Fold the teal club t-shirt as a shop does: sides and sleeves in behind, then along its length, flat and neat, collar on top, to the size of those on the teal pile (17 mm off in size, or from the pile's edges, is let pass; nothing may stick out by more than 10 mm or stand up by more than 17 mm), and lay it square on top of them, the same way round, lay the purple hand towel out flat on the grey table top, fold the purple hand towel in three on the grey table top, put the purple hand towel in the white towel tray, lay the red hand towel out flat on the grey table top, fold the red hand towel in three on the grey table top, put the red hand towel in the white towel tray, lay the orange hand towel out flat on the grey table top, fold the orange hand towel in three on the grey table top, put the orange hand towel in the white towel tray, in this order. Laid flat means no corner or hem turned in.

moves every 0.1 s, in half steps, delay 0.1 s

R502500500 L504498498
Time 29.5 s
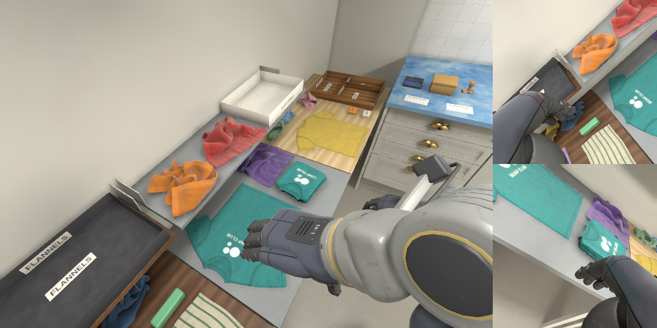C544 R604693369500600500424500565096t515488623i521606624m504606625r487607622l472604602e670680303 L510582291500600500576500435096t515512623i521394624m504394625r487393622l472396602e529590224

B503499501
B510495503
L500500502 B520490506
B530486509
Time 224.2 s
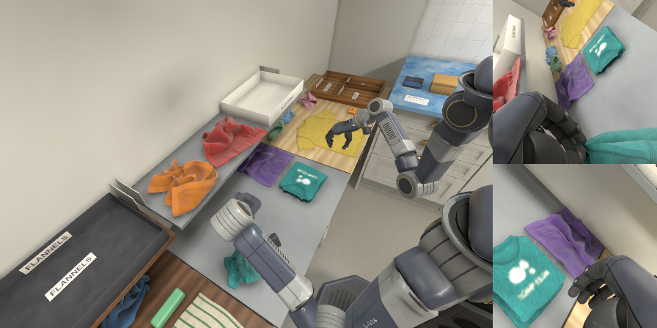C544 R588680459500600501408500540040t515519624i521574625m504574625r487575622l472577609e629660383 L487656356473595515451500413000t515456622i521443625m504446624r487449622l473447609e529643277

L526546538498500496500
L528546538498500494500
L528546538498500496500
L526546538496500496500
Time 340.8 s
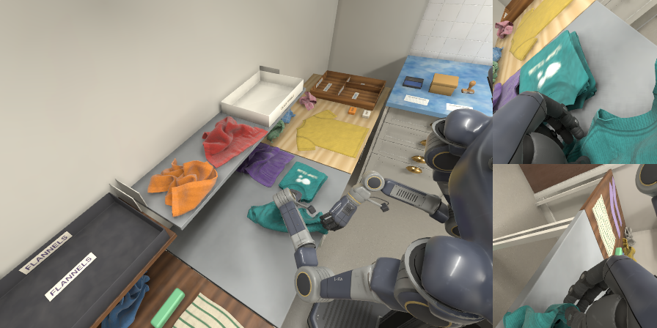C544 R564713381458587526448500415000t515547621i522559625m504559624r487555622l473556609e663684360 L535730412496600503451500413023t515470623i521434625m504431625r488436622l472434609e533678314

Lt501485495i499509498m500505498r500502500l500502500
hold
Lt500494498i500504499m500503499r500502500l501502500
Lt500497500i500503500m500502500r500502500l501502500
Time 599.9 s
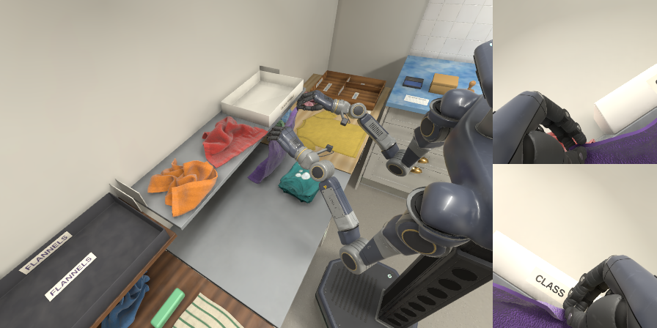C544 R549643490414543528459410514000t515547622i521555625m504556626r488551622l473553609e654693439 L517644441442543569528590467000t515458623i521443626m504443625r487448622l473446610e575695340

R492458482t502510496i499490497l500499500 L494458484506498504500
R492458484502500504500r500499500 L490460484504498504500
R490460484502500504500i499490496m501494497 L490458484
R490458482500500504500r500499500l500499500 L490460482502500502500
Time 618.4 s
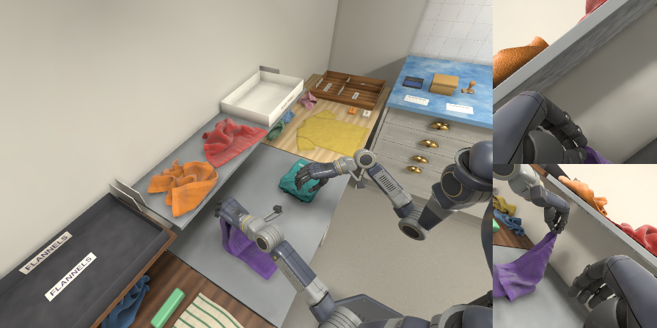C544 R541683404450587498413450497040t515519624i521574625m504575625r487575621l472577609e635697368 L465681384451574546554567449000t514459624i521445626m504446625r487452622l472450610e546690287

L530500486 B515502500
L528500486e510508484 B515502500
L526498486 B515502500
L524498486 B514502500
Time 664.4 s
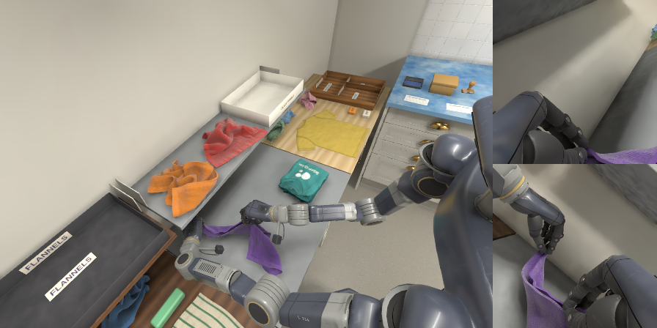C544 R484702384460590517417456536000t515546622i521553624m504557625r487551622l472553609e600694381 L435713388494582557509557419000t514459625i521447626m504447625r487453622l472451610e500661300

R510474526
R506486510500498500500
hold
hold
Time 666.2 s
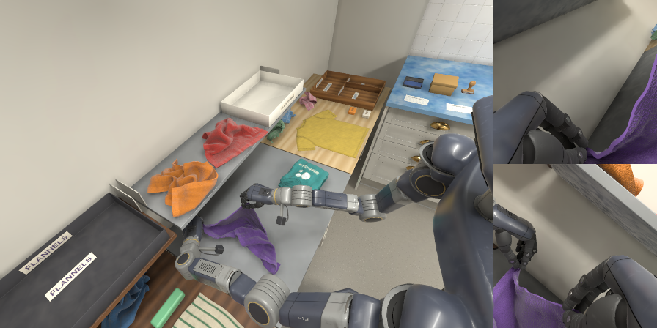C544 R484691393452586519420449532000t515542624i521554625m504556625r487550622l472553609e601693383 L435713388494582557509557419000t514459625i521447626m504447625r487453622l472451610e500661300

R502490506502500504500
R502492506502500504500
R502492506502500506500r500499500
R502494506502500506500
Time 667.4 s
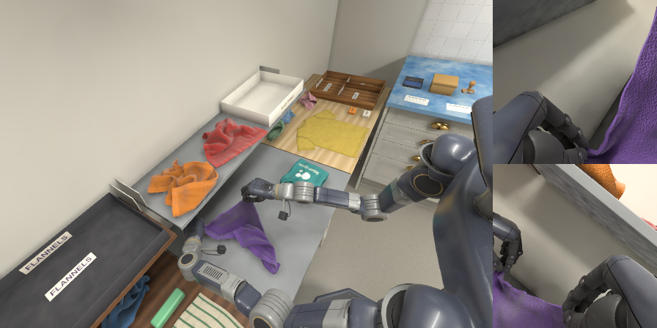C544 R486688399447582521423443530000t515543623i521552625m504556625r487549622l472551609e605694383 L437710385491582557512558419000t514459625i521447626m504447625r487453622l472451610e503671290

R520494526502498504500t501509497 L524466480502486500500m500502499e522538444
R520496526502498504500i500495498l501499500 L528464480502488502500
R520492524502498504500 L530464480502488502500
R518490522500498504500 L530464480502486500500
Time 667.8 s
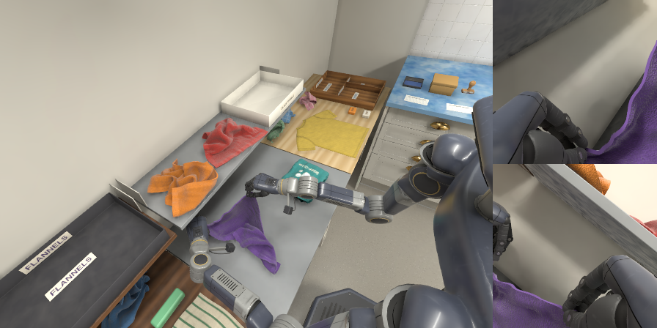C544 R490686405444580521425440528000t515543624i521552625m504555626r487549622l473550609e609695382 L443702380484581556521559422000t514459625i521447626m503447625r487453622l472451610e509679278

R518492522500498504500r500499500 L530462480502486500500
R518492520502498506500 L532462480502486502500
R518488516502498506500 L536464480506484502500
R518486514502500506500 L536464480508484502500
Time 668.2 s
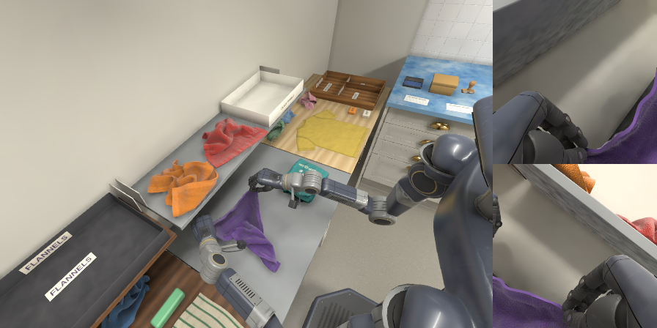C544 R493685409441578521427437526000t515543624i521552625m504555626r487548622l473550609e612696381 L448695377477579556528561426000t514459625i521447626m503447625r487453622l472451610e516685271

R518486512502500506500 L536462478506484504500
R520484512502500506500 L538462478506482504500
R522480510504500506500 L538464478508482504500
R524480508502498506500 L538464478506484504500
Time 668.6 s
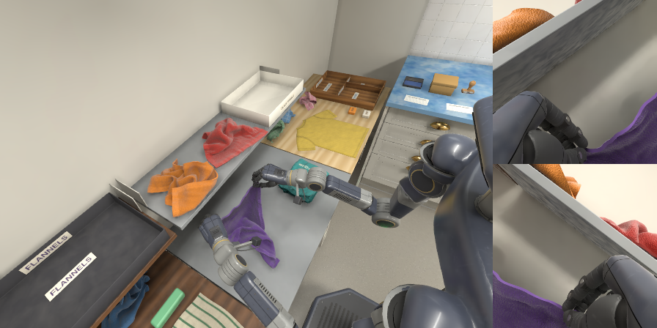C544 R497681411437575522430433525000t515543624i521552625m504555626r487548622l473550609e615697378 L456687372467575557536566434000t514459625i521447626m503447625r487453622l472451610e528692269

R524480506502498506500 L536462476506484504500
R522480504502500506500 L538462476506482504500
R522478500502500506500 L540462476506482504500
R524476500502500506500 L542462474506482504500
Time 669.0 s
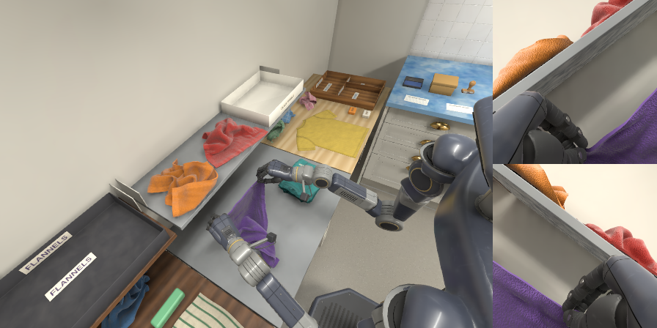C544 R501677412434571523433430523000t515544624i521552625m504555626r487548622l473550609e618697375 L464678367458572555542570442000t514459625i521448626m503447625r487453622l472451610e541696271

R522474498502498504500 L540462474506484504500
R514484498 L526476482504490502500
R506494500500500502500 L508492492
hold
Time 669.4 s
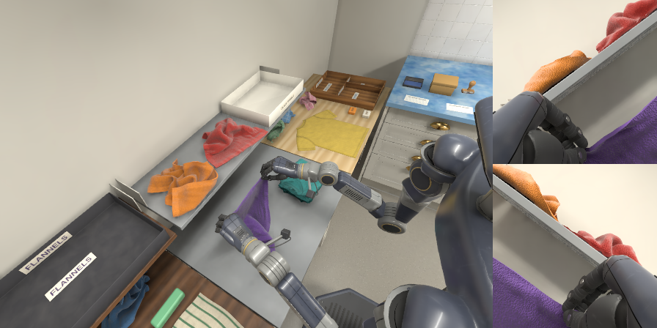C544 R504673412432570523434428522000t515544624i521552625m504556626r487548622l473550609e619698374 L469673363452569554546572448000t514459625i521447626m503446625r487453622l472451610e548698272

Lt502494498
hold
hold
R504498498 L504498500
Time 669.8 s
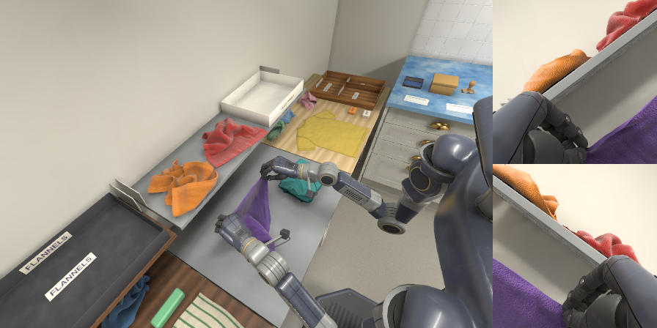C544 R504673413432569523434428522000t515544624i521552625m504556626r487548622l473550609e619698374 L469673363452569554546572448000t514459624i521448626m503446625r487453622l472451610e548698271

hold
L502498500
hold
hold
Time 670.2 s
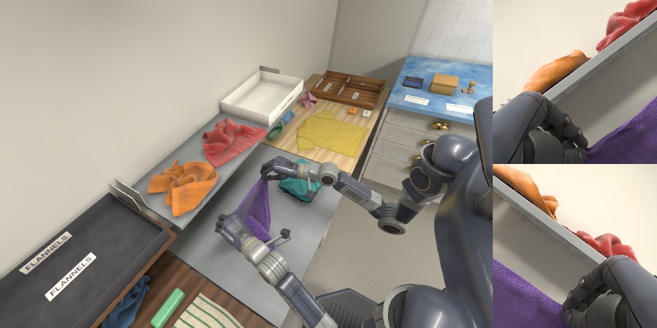C544 R504673412432569523434428522000t515544624i521552625m504556626r487548622l473550609e619698373 L469673363452569554546572448000t514459624i521448626m503446625r487453622l472451610e548698272

hold
B499500500
B490499500
B476498500
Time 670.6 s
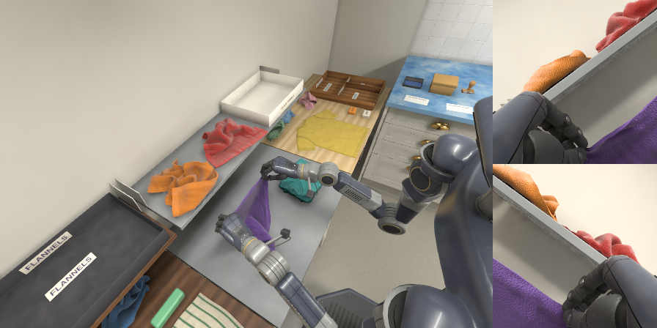C544 R505674412432570523434428523000t515544624i521552625m504556626r487548622l473550609e620698373 L470673363452570554546572448000t514459624i521448626m503446625r487453622l472451610e549698271

B462498500
B451497501
B445496501
B445496500
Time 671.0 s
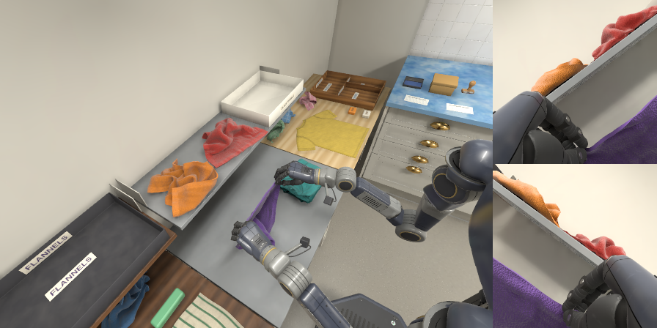C544 R523673401431569523434428522000t515544624i521552625m504556626r487548622l473550609e637698362 L488672352452569554546572448000t514459624i521448626m503446625r487453622l472451610e567698261

B451497500
B461497501
B475498501
B490500500
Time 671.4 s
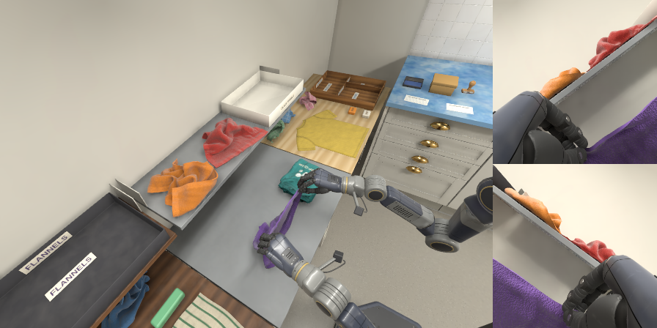C544 R539673392431569523435428522000t515544624i521552625m504556626r487548622l473550609e653698354 L504672343452569554546572448000t514459624i521448626m503446625r487453622l472451610e582698252

hold
R492504502500500498500
hold
hold
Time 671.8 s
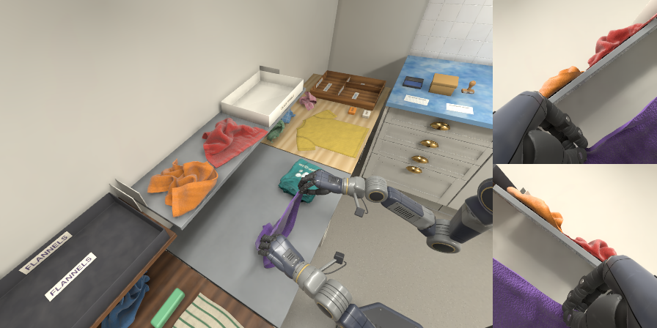C544 R537674393432570522434429522000t515544624i521552625m504556626r487548622l473550609e652698354 L502673344452570554546572448000t514459624i521448626m503446625r487453622l472451610e582698252

hold
hold
hold
hold
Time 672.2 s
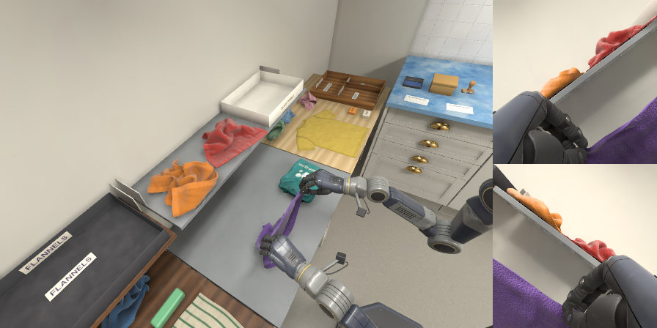C544 R538673392432570523434428522000t515544624i521552625m504556626r487548622l473550609e653698354 L503673343452569554546572448000t514459624i521448626m503446625r487453622l472451610e582698252

hold
hold
hold
hold
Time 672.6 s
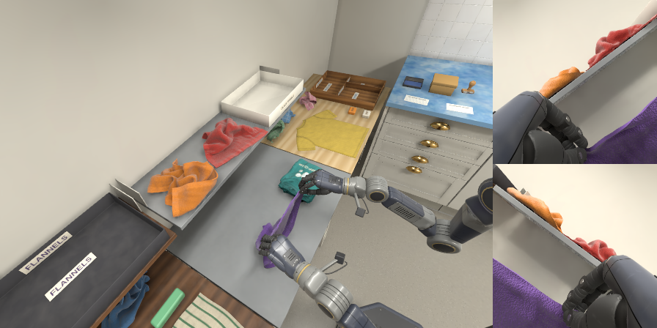C544 R538673392432570523434428522000t515544624i521552625m504556626r487548622l473550609e653698354 L503673343452569554546572448000t514459624i521448626m503446625r487453622l472451610e582698252

hold
hold
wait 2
R504476498502500504500 L504476496502500502500
R504452498502500506500 L506454496506500504500
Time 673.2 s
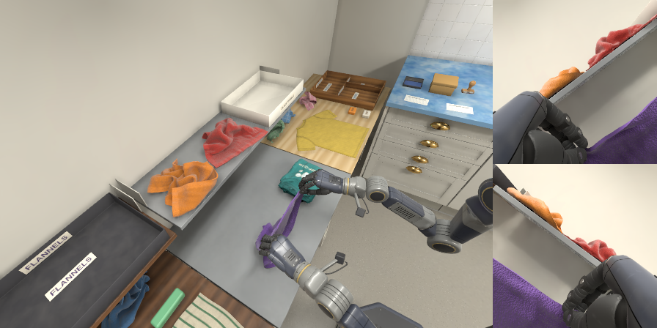C544 R538671392431569523435427522000t515544624i521552625m504556626r487548622l473550609e653697355 L504671343452569554545572448000t514459624i521448626m503446625r487453622l472451610e581698252

R504444496502500508500 L508444496506500506500
R504446496502500508500 L508446494506500504500
R506446496502500508500 L508446494506500504500
R506446496504500508500 L508448494506500506500
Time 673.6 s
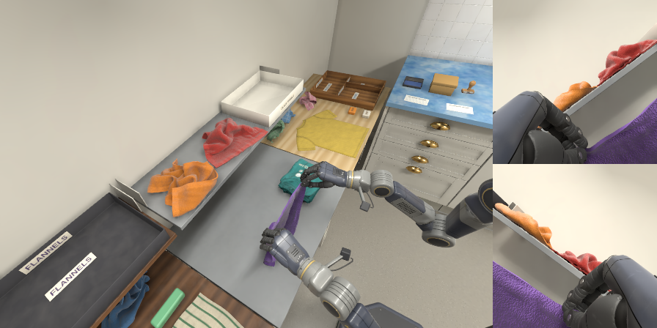C544 R539659392427564524439424521000t515544624i521552625m504556626r487548622l473550609e650696360 L505659342449565557543576452000t514459624i521448626m503446625r487453622l472451610e577697253

R506446496504500508500 L508448494506500506500
R506448496502500506500 L510448494506500504500
R508448494502500506500 L510448494506500506500
R508448494502500508500 L510448492506500506500
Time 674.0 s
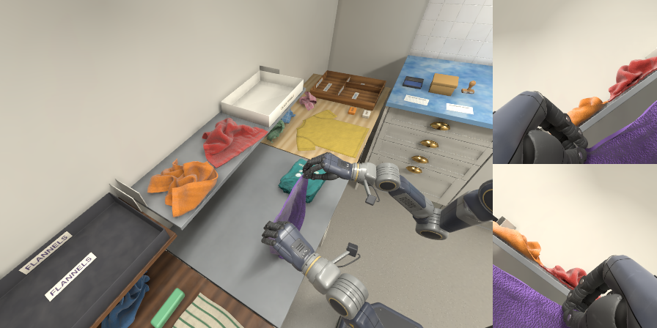C544 R540648391424560525443420519000t515544624i521552625m504556626r487548622l473550609e647694366 L506648342447560560540580455000t514459624i521448626m503446625r487453622l472451610e572695254

R508448494504500508500 L510448492506500504500
R508448496504500508500 L510448492506500504500
R508448494502500508500 L510450492506500506500
R510450494502500508500e484482534 L510448492506500506500m501502499
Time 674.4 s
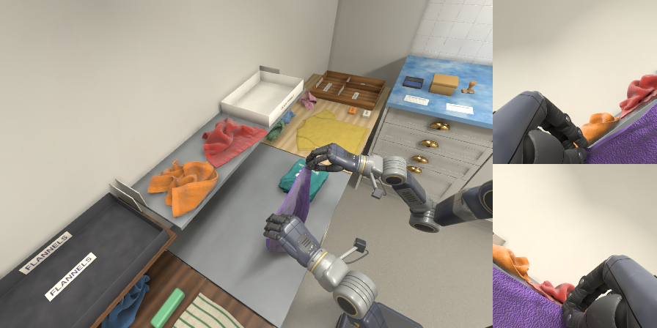C544 R541636390421555526448417517000t515544623i521552625m504556626r487548622l473550609e643692372 L508636340445555562537583459000t514459624i521448626m503446625r487453622l472451610e566693256

R512448494502500508500e486482534 L512448492506500506500
R512450492502500506500 L514450492506500504500
R512450490504500506500 L514450490506500504500
R514450490504500508500 L514450490506500506500
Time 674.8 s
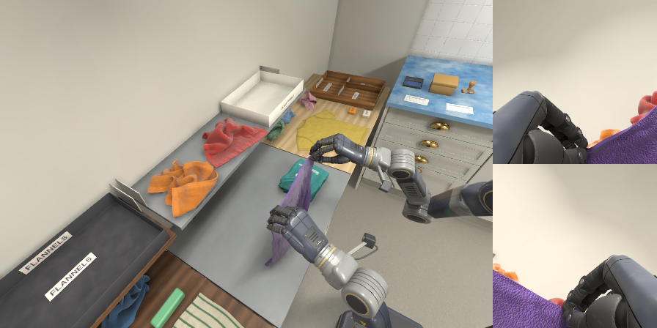C544 R543625389418550527452414516000t515544623i521552625m504556626r487548622l473550609e639687379 L510625339443550565534586463000t514459624i521448626m504446625r487453622l472451610e559690259

R516450490502500508500 L514450490506500506500e464478506
R516450490502500508500 L514452490506500504500e464476508
R516452488502500506500 L514452488506500504500
R516456488502500506500 L514454490504500504500
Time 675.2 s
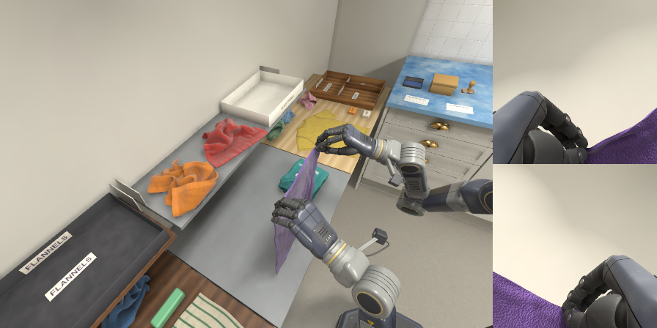C544 R546614387416546528457411514000t515544623i521552625m504556626r487548622l473550609e635683384 L513614337441545567530589466000t514459624i521448626m504446625r487453622l472451610e551685261

R512472494 L510470494502500504500
R504490496
R502498498
hold
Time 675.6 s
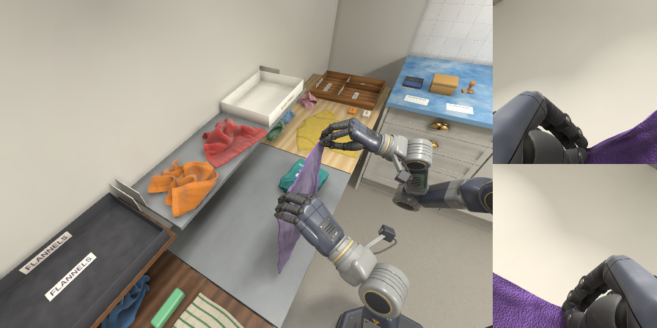C544 R547611386415544528458410514000t515544623i521552625m504556626r487548622l473550609e633681386 L514611336440544567529590467000t514459624i521448626m504446625r487453622l472451610e549683262

hold
hold
hold
hold
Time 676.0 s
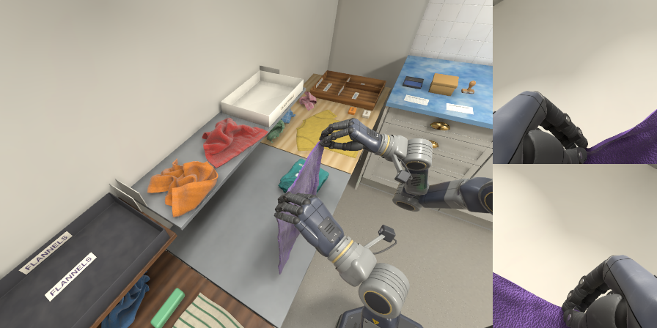C544 R547611387415544528458410514000t515544623i521552625m504556626r487548622l473550609e633681386 L514611336440544567529590467000t514459624i521448626m504446625r487453622l472451610e549683262

R502498498
hold
hold
hold
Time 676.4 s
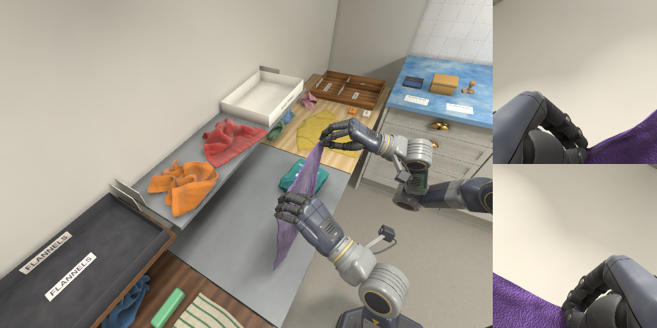C544 R547611386415544528458410514000t515544623i521552625m504556626r487548622l473550609e633681386 L514611336440544567529590467000t514459624i521448626m504446625r487453622l472451610e549683262

hold
hold
hold
hold
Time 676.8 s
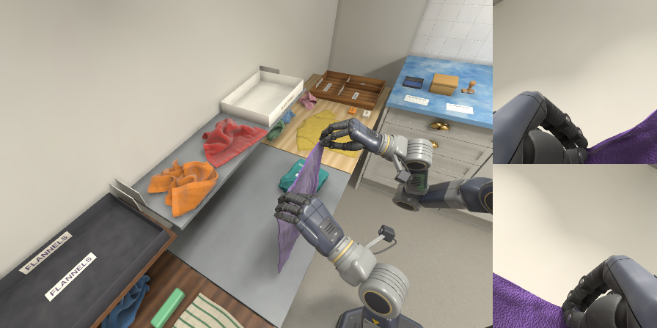C544 R547611386415544528458410514000t515544623i521552625m504556626r487548622l473550609e633681386 L514611336440544567529590467000t514459624i521448626m504446625r487453622l472451610e549683262

hold
hold
hold
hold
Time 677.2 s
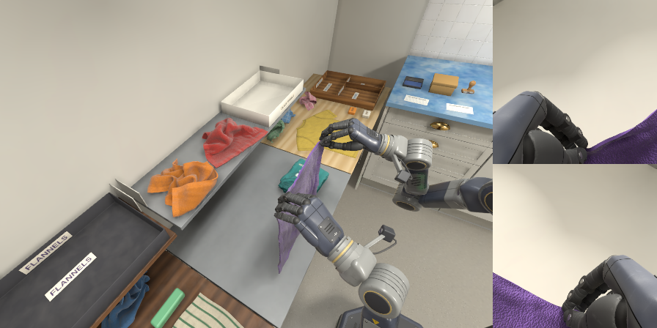C544 R547611386415544528458410514000t515544623i521552625m504556626r487548622l473550609e633681386 L514611336440544567529590467000t514459624i521448626m504446625r487453622l472451610e549683262

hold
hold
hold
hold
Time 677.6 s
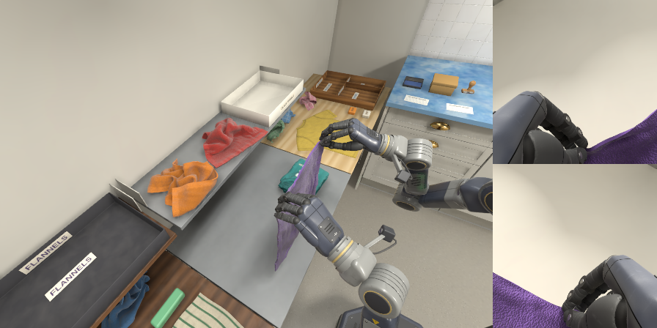C544 R547611386415544528458410514000t515544623i521552625m504556626r487548622l473550609e633681386 L514611336440544567529590467000t514459624i521448626m504446625r487453622l472451610e549683262

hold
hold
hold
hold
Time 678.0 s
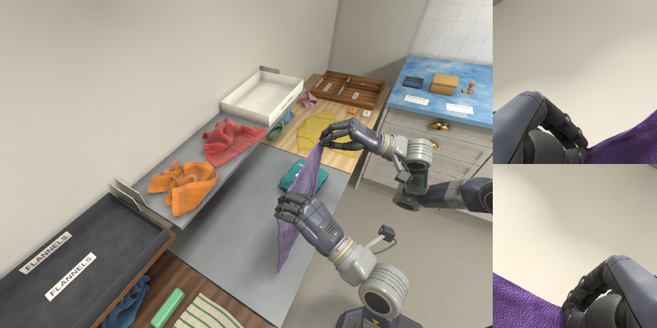C544 R547611386415544528458410514000t515544623i521552625m504556626r487548622l473550609e633681386 L514611336440544567529590467000t514459624i521448626m504446625r487453622l472451610e549683262

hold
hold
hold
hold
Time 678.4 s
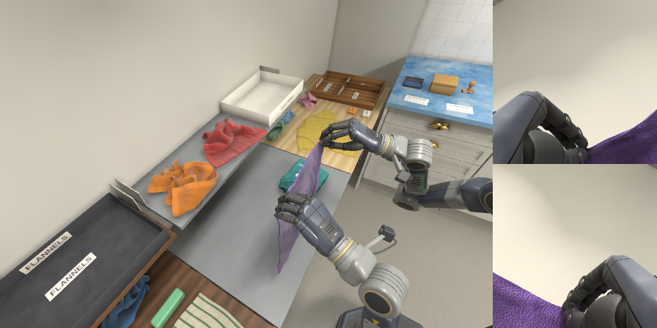C544 R547611386415544528458410514000t515544623i521552625m504556626r487548622l473550609e633681386 L514611336440544567529590467000t514459624i521448626m504446625r487453622l472451610e549683262

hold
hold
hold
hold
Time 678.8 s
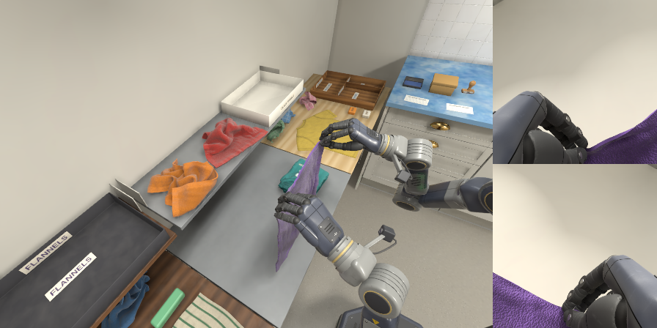C544 R547611386415544528458410514000t515544623i521552625m504556626r487548622l473550609e633681386 L514611336440544567529590467000t514459624i521448626m504446625r487453622l472451610e549683262

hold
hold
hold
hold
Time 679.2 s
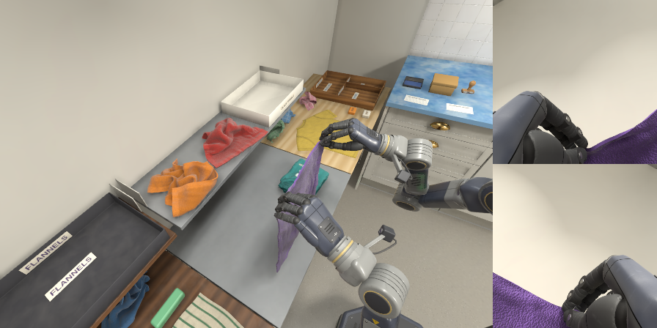C544 R547611386415544528458410514000t515544623i521552625m504556626r487548622l473550609e633681386 L514611336440544567529590467000t514459624i521448626m504446625r487453622l472451610e549683262

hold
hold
R518508488 L518508486
R532516478 L532516476
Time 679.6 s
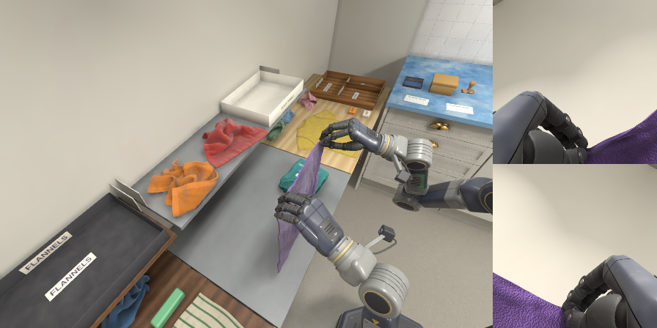C544 R548612386415544528458410514000t515544623i521552625m504556626r487548622l473550609e634682385 L515612336440544567529590467000t514459624i521448626m504446625r487453622l472451610e550684262

R534518478 L534520476500500498500
R528520482500500498500 L528520482498500498500
R518522488 L516522490
R508524494500500498500 L508524494
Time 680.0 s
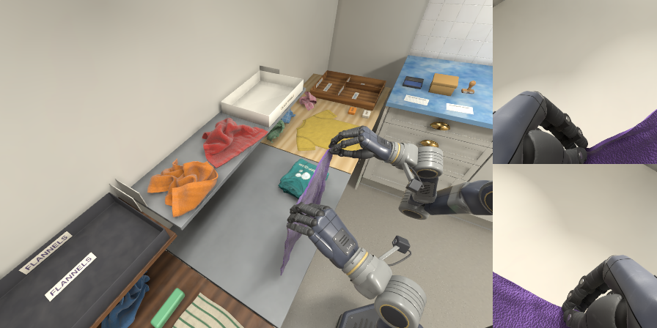C544 R554616382415545528458411514000t515544623i521552625m504556626r487548622l473550609e639687379 L521616332441545567530589466000t514459624i521448626m504446625r487453622l472451610e557689259

R498526500498500496500 L500526500498500498500
R492524504498500496500 L492526504496500498500
R484526510498500496500 L484526510496500498500
R478528514500500496500 L478526516496500496500
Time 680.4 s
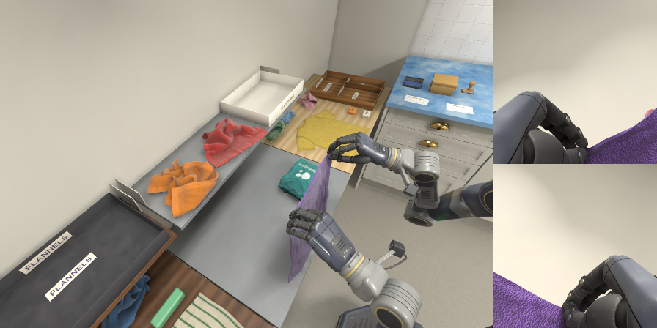C544 R551623384417548528455412515000t515544623i521552625m504556626r487548622l473550609e642690375 L518623333442548566532588464000t514459624i521448626m504446625r487453622l472451610e563692257

R474526518500500496500e508502498 L474526518
R474524518498500496500e506498504 L474526516498500498500
R476522516498500496500 L476524516496500496500
R478522514498500496500 L478520514496500496500
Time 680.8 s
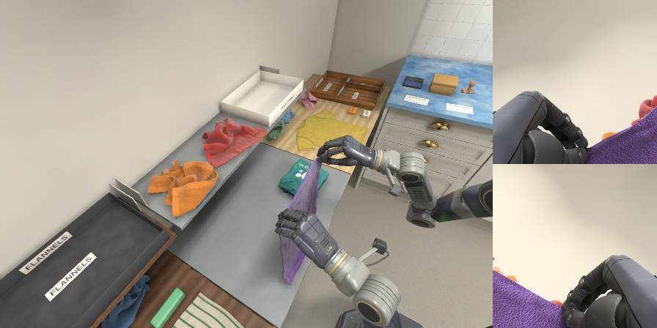C544 R545629388418551527452414516000t515544623i521552625m504556626r487548622l473550609e643690374 L512629338443551564534586462000t514459624i521448626m504446625r487453622l472451610e564692257

R478520514500500496500 L478518514498500498500
R478518514500500496500 L478518514498500498500
R476518514498500496500 L476520516496500498500
R476522516498500496500 L476522516496500498500
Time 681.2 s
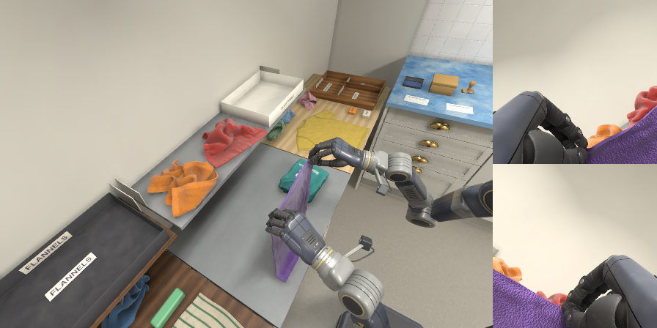C544 R540633391420554527449416517000t515544623i521552625m504556626r487548622l473550609e642690375 L507633341444553563535585460000t514459624i521448626m504446625r487453622l472451610e563692257

R474524518498500496500 L474524518496500496500
R474526518498500494500 L474526518496500496500
R472528520498500494500 L472528518496500496500
R472530520498500494500 L472530518496500496500
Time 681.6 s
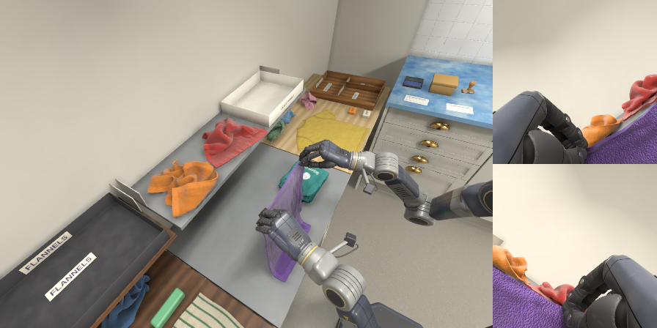C544 R534639395422557526446418518000t515544623i521552625m504556626r487548622l473550609e641689376 L501639345446557562538582457000t515458624i521450625m504446626r487453622l472451610e562691257

R472532518 L470530518496500496500i500502499
R470532518500500496500 L470532520496500496500
R468534520498500494500 L470534522496500496500
R468534522498500494500 L468536522496500496500
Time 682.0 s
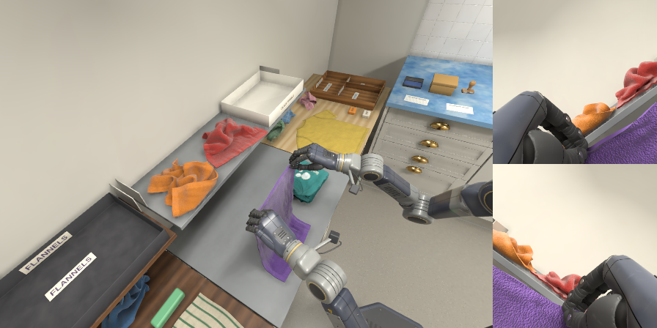C544 R526648400425561525442421519000t515544623i521552625m504556626r487548622l473550609e639688377 L493648350448561559541579454000t515458624i521450625m504446626r487453622l472451610e560690258

R468536522498502494500 L466538522496500496500
R466540522498500494500 L466538522494500496500e482490502
R466540524498500494500 L466540522e480490502
R464542524498500494500 L464542522496498498500
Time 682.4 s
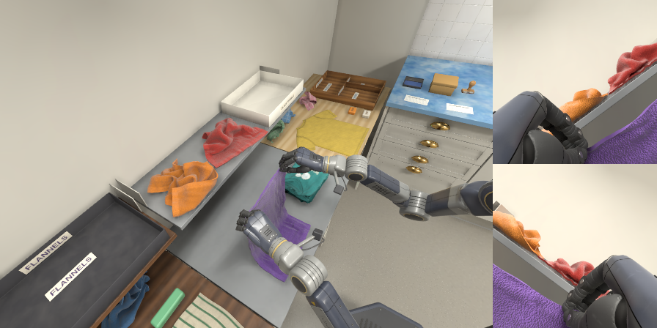C544 R519656405428565524438424520000t515544623i521552625m504556626r487548622l473550609e637687380 L486656355450565557543576452000t515458624i521450625m504446626r487453622l472451610e556689259

R464544524498500496500 L462544524496498496500
R464544526498500496500 L462544524496500496500
R462546526500500494500 L462548524496500496500
R464544522500500494500 L464544524496500496500t501493498i500503499
